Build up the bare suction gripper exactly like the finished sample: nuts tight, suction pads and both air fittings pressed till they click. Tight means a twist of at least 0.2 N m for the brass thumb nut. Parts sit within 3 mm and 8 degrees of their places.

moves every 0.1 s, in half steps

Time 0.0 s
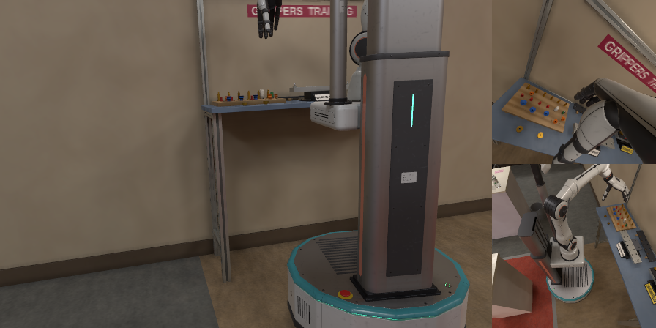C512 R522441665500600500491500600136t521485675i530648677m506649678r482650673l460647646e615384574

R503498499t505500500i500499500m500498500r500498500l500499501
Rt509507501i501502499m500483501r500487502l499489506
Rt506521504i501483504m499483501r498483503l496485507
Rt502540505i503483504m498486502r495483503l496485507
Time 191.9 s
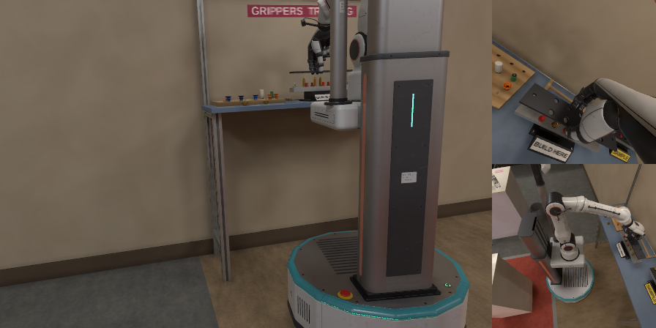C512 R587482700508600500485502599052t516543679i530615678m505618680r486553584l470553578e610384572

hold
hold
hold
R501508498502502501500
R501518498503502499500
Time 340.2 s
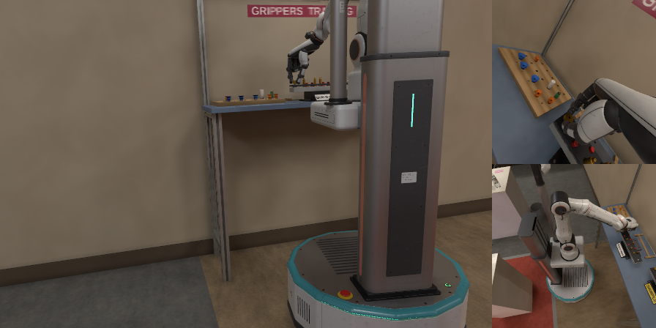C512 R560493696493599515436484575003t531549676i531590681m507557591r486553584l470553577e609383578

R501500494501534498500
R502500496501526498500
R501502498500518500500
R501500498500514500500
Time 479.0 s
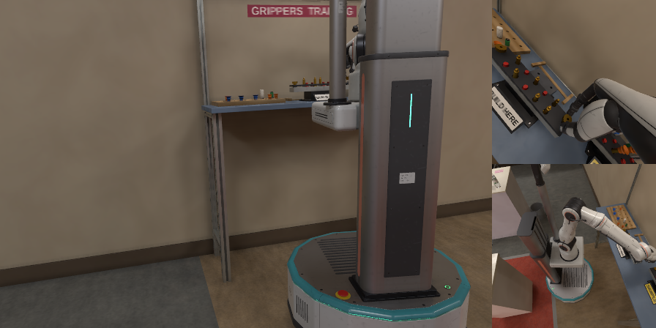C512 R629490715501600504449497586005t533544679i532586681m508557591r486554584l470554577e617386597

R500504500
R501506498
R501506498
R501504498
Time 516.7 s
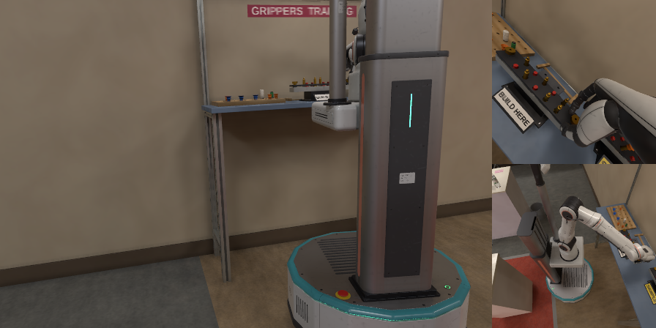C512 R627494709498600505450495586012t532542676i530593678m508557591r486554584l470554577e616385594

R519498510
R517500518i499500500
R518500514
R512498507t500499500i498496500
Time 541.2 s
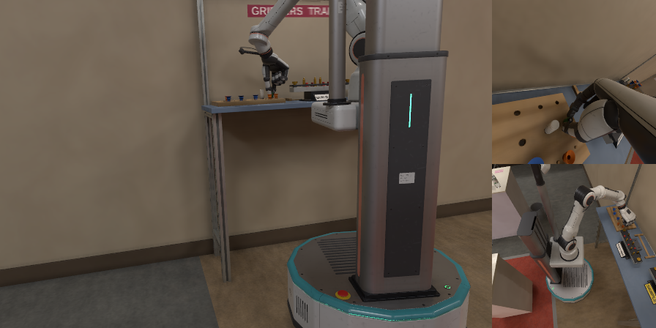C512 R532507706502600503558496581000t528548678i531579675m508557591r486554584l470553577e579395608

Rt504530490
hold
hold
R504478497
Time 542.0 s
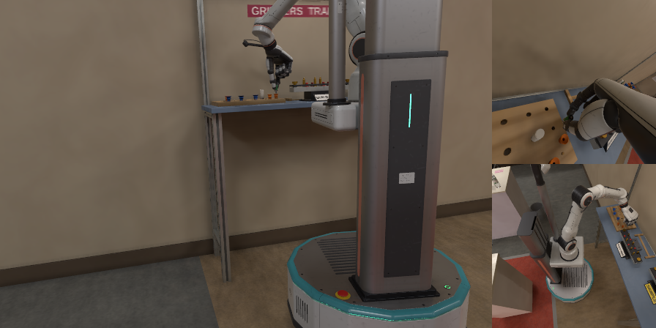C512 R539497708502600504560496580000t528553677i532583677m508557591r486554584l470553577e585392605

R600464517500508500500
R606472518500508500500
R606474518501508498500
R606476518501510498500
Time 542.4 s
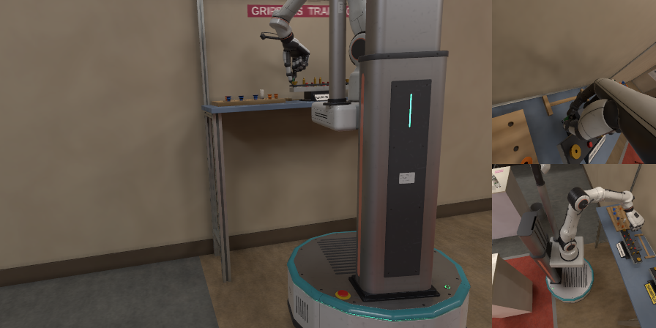C512 R561490712502600503564496577000t528553677i532583677m508557591r486554584l470553577e594388600

R608478519501510498500
R608480519501508498500
R606480518501508498500
R604488517501508498500
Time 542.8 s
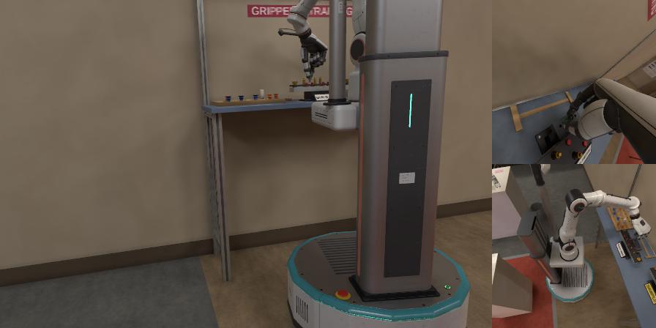C512 R584486717502600503569497573000t528553677i532583677m508557591r486554584l470553577e601387598

R594502516501508498500
R565518510
R531528505
R511520501502502496500
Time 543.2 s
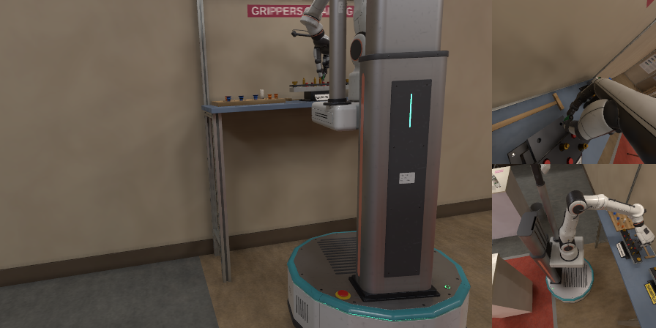C512 R599489720502600503571497570000t528553677i532583677m508557591r486554584l470553577e603387599

hold
R499498497
hold
hold
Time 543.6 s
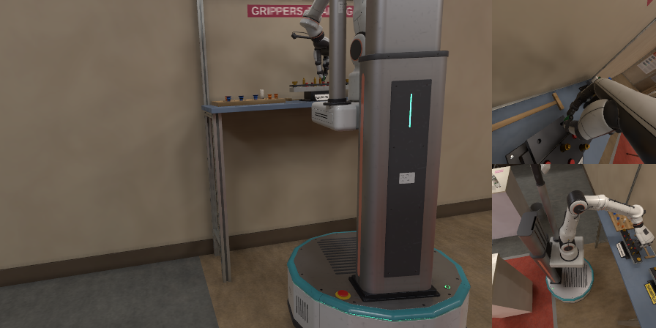C512 R599490720503600503572495570000t528553677i532583677m508557591r486554584l470553577e603387599

hold
R501502498
R501506498499500502500
R501508498496500503500
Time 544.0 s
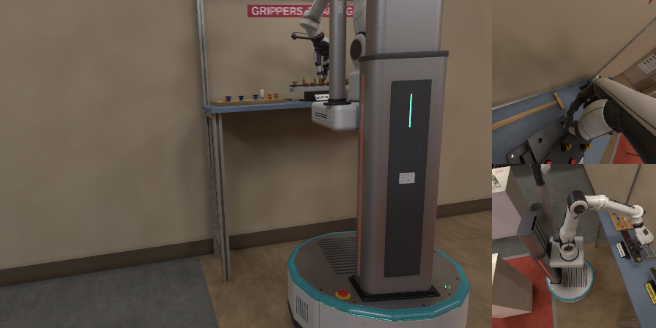C512 R599491720503600503572496570000t528553677i532583677m508557591r486554584l470553577e603387600

R501506498
R501504498
R501502498
R501502498
hold
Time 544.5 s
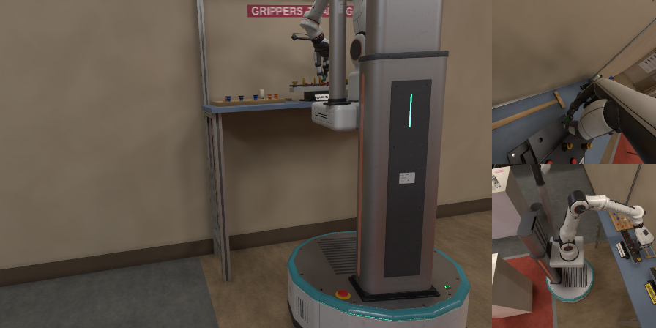C512 R599492720502600502572497570000t528553677i532583677m508557591r486554584l470553577e603387601

R501504498
R501506498
R501504498
R501504498
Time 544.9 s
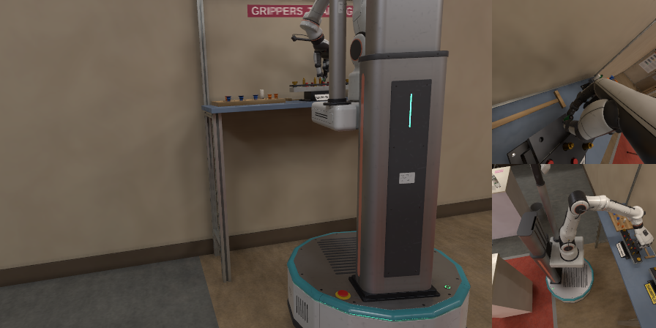C512 R598493720502600502572497570000t528553677i532583677m508557591r486554584l470553577e602387601

R501508498
R501510498
R501508498
R504506497
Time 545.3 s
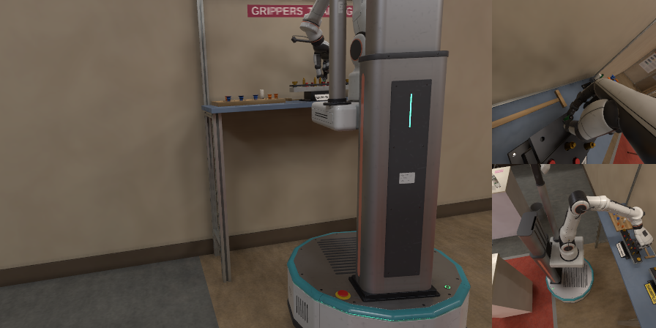C512 R598495720502600502572497570000t528553677i532583677m508557591r486554584l470553577e602387602

R501498498
R503498499t503500500
Rt504500500
Rt506501499
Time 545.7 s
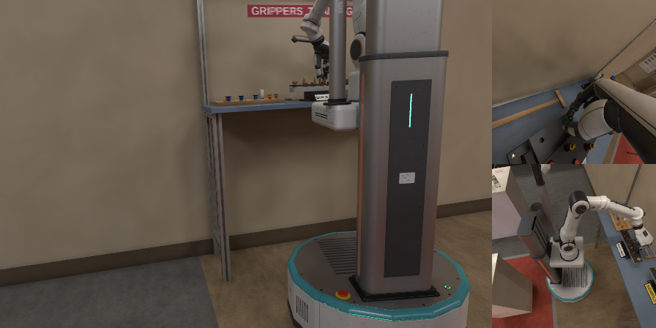C512 R599495721502600502572497570000t529549678i532580676m508557591r486554584l470553577e602388602

Rt505506498
Rt503511496
Ri498490495
Rt507488498i499508500
Rt508486498
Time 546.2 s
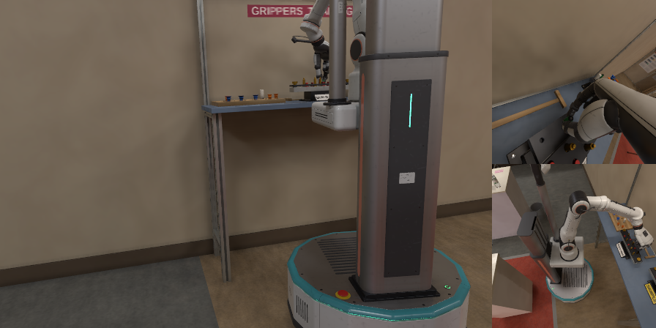C512 R599495721502600502572497570000t531548677i531582675m508557591r486554584l470553577e602388602

Rt508484499i498508500
Rt499491501i500507499
Rt494501502i500507501
Rt493505501i500503502
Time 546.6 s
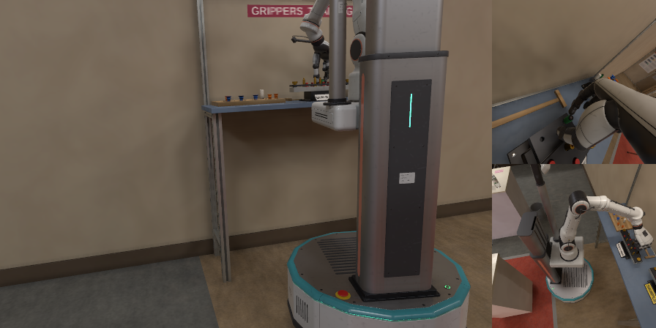C512 R598495720502600502572497570020t536533677i530592675m508557591r486554584l470553577e602388602

Rt495506500i500498501
Rt498504500i500498501
Ri500499501
hold
hold
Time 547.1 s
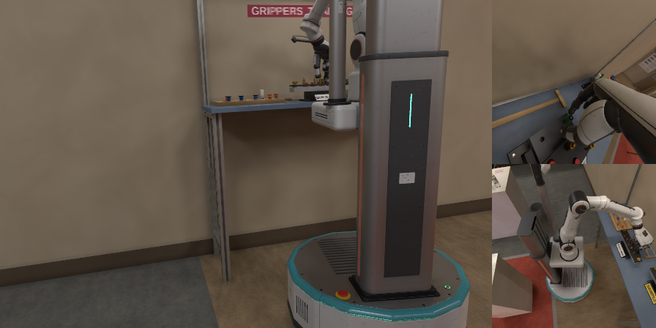C512 R599495720502600502572497570014t531539677i530592678m508557591r486554584l470553577e602388602

hold
R502496496
R502482496
R497464496
R480448494500498500500
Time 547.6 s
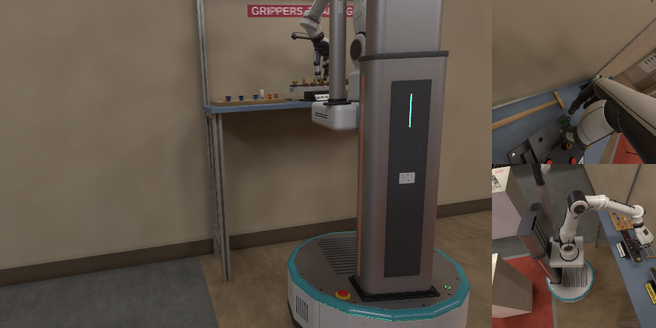C512 R598490720502600502572497570014t531539677i530592678m508557591r486554584l470553577e603387600

R459444492500496500500
R432458487500496500500
R413484481500494500500
R400500479500494500500
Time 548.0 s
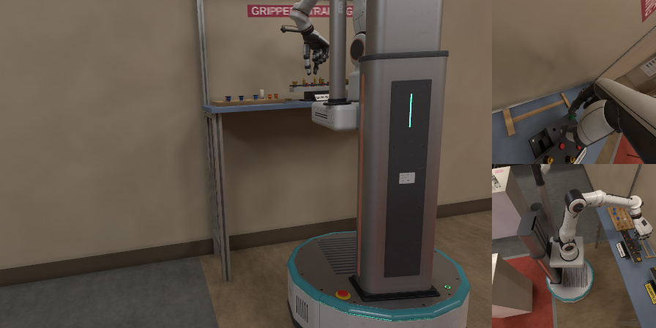C512 R582483717502600503569496572014t531539677i530592678m508557591r486554584l470553577e601386597

R399506478500494500500
R400508479500492500500
R402506480499492502500
R400506479499494502500
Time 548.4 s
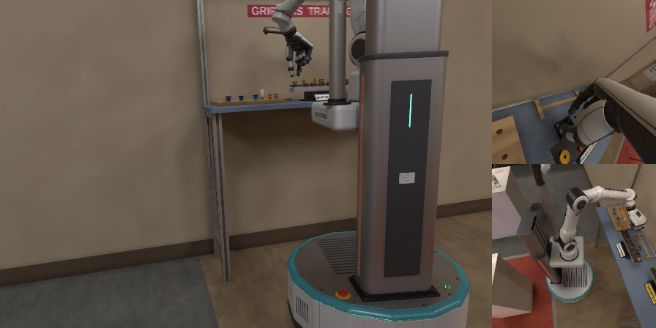C512 R560485712503600503566496575014t531539677i530592678m508557591r486554584l470553577e595388599

R402508480499494502500
R402508480499492502500
R403508478499492502500
R405510479499494502500
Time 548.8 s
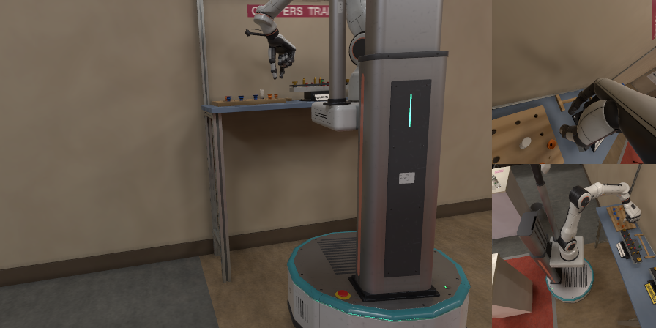C512 R539486707503600503562495578014t531539677i530592678m508557591r486554584l470553577e587390602

R407514480499494502500
R410524482499492502500
R427532484
R456536490501496503500
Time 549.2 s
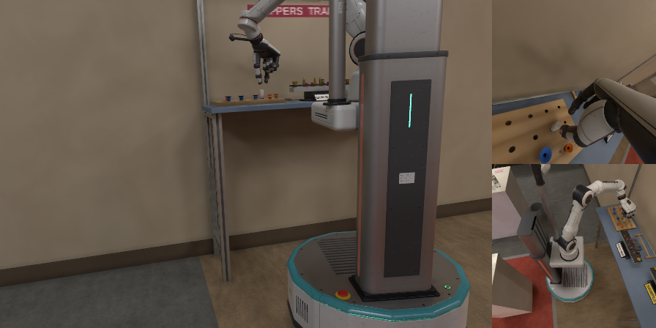C512 R520492703503600503559495581014t531539677i530592678m508557591r486554584l470553577e577395606

R484532496
R501520498
hold
hold
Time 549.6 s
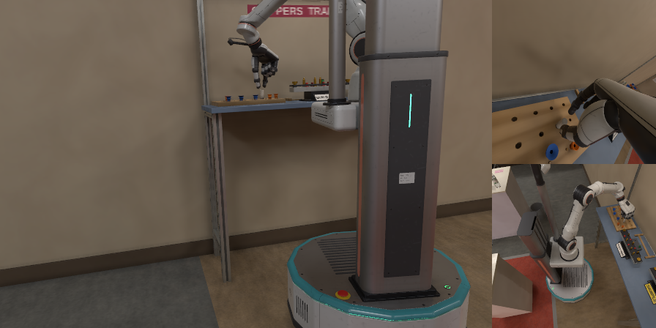C512 R519496703503600504558495581014t531539677i530592678m508557591r486554584l470553577e575396607

hold
R502510501
R500522500
R501532498
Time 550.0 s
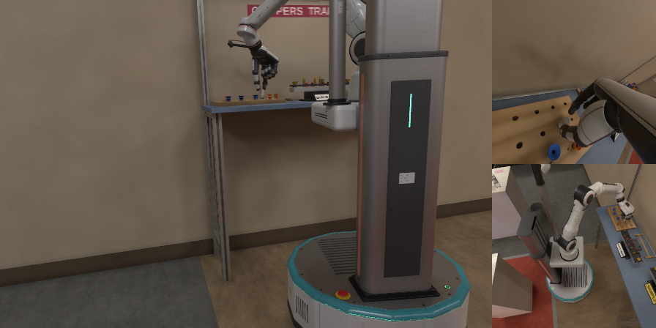C512 R519500703502600504558496581014t531539677i530592678m508557591r486554584l470553577e575396607

R501532498500500500500
R503530499
R504524497
R504512497
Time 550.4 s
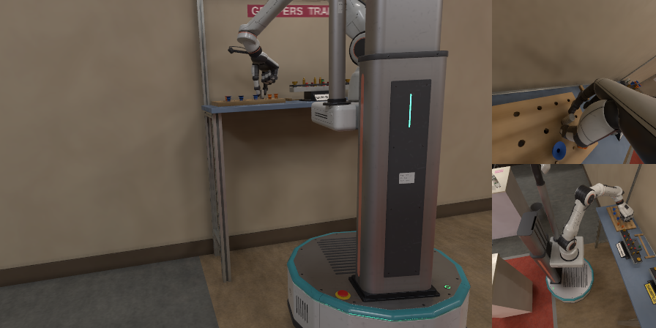C512 R519506703503600503558496581014t531539677i530592678m508557591r486554584l470553577e573398609

hold
hold
R501498498t499511500i500493500
Ri500484495
Ri500484495
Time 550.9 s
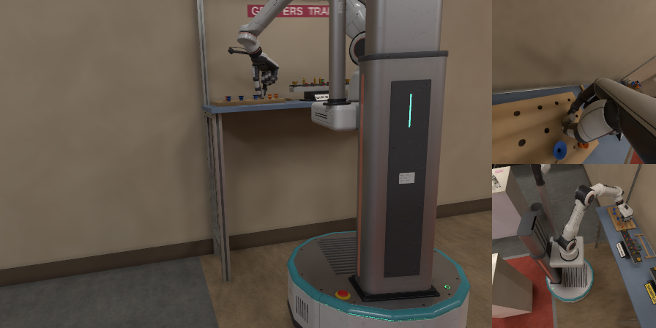C512 R519506703503600504558496581002t530547678i530583676m508557591r486554584l470553577e573398609

Rt500505499i499484494
Rt501510498i499485494
Rt501515496i499485493
R503498499t502521494i499485493
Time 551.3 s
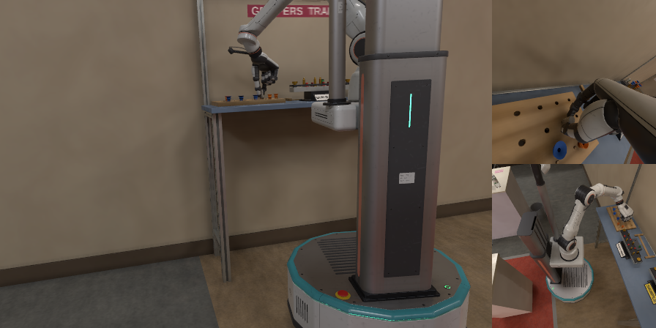C512 R519506703502600503558496581002t529544679i531578674m508557591r486554584l470553577e573398609

Rt501525493
Rt503528492
Rt504531490
hold
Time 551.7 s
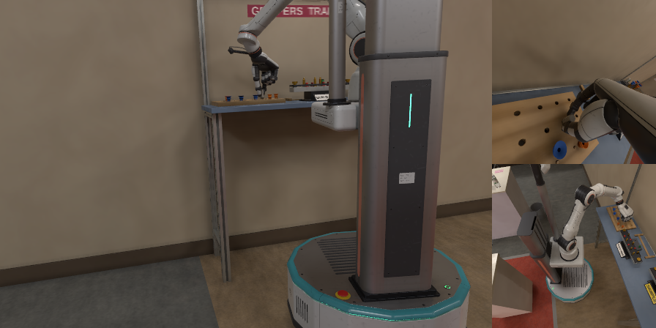C512 R519506703502600503558496581000t529548678i532582676m508557591r486554584l470553577e573398609

hold
R503480499
R508460502
R528444506
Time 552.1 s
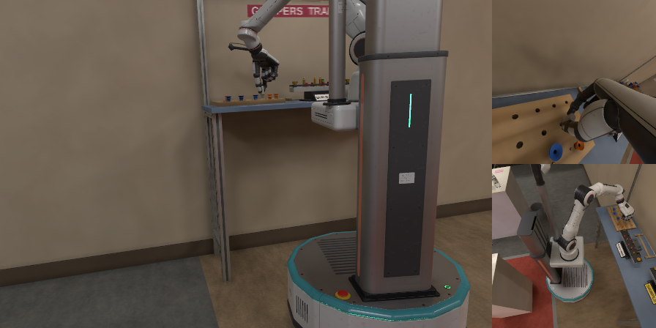C512 R520501704502600504558496581000t530550678i532583676m508557591r486554584l470553577e574397608

R554440509
R579446513
R594460514
R601472515
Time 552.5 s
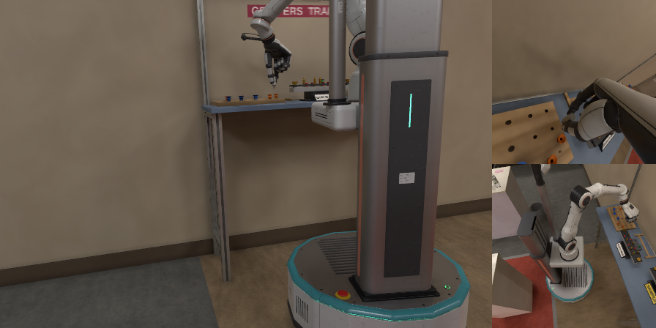C512 R538491707502600503558496581000t530550678i532583676m508557591r486554584l470553577e585391603

R604474517
R603476519
R603476519
R602480516
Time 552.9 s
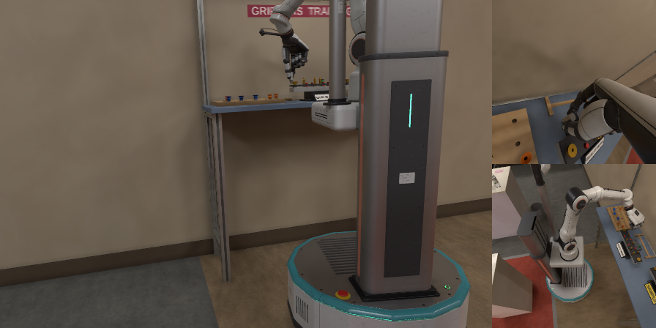C512 R560486712502600503558496581000t530550678i532583676m508557591r486554584l470553577e595387598

R604482517
R600492517
R589502516
R561518510
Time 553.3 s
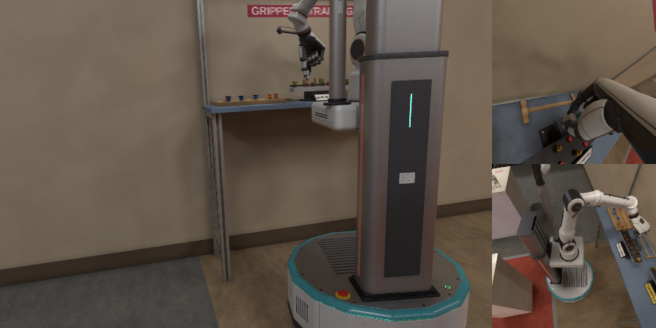C512 R580486716502600503558497581000t530550678i532583676m508557591r486554584l470553577e601386595

R530526503
R510520498
hold
hold
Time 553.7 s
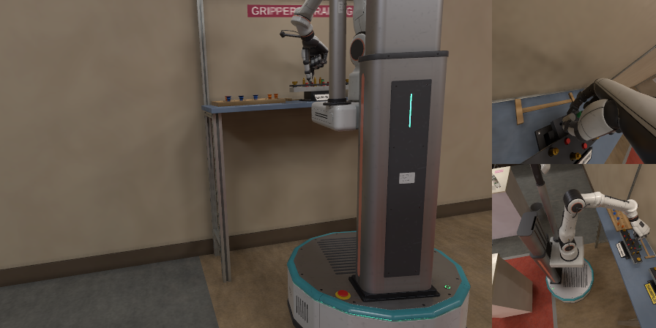C512 R582489716502600503558496581000t530550678i532583676m508557591r486554584l470553577e602386595

hold
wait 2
R500500500
R498500499
hold
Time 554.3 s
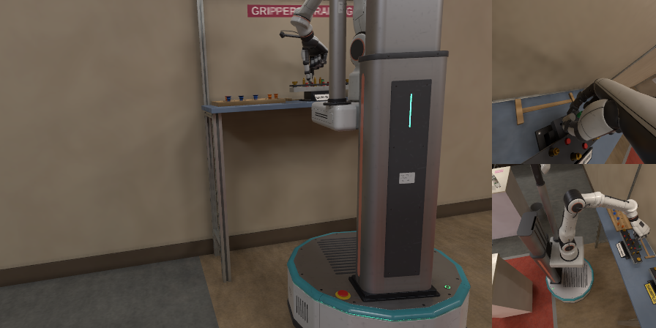C512 R582489716503600503558496581000t530550678i532583676m508557591r486554584l470553577e601386596

hold
hold
R504502500494500503500
R504506500489500508500
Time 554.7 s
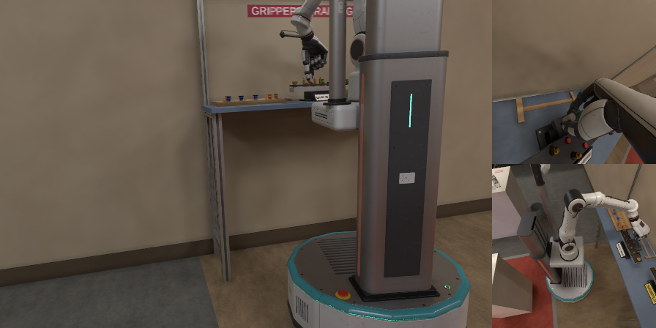C512 R582490716501600500558499581000t530550678i532583676m508557591r486554584l470553577e601386596

R504504500
R503500499496500503500
hold
R501500498500500500500
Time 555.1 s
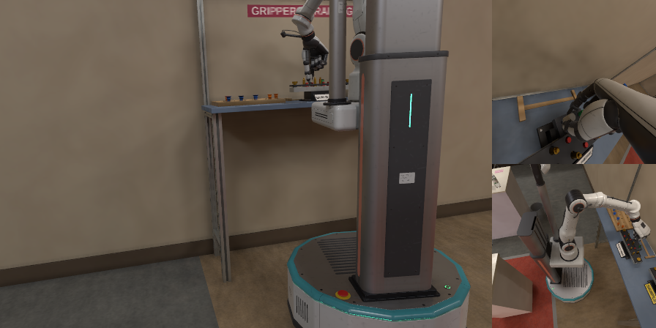C512 R582490716499600497558503581000t530550678i532583676m508557591r486554584l470553577e601386598

hold
hold
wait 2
R503502499
hold
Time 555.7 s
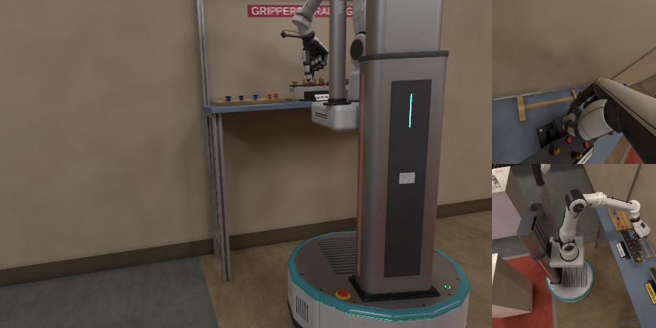C512 R582491716499600498558502581000t530550678i532583676m508557591r486554584l470553577e601386598

R501502498
R501502498
hold
R501502498
